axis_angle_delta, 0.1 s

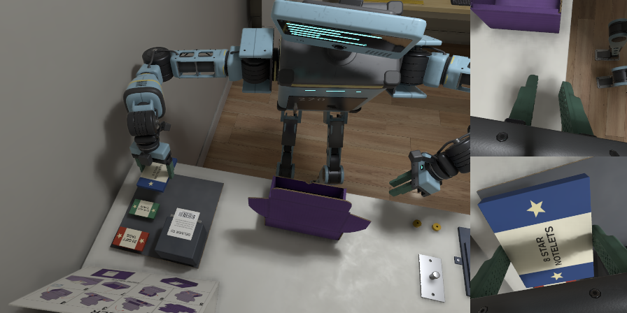R 426 -552 932, 18 -3 -98, 17 99 0, 92. L 443 182 949, 2 -54 -84, -96 23 -17, 26. Base. Camera 924 -173 1812, -54 -12 -83, -11 99 -7

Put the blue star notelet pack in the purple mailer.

right position: 0.0 4.5 1.8; rotation: -0.17 0.98 0.11 0.1; gripper: 8.9
left position: 0.0 0.0 0.0
base: 0.0 0.0 0.0
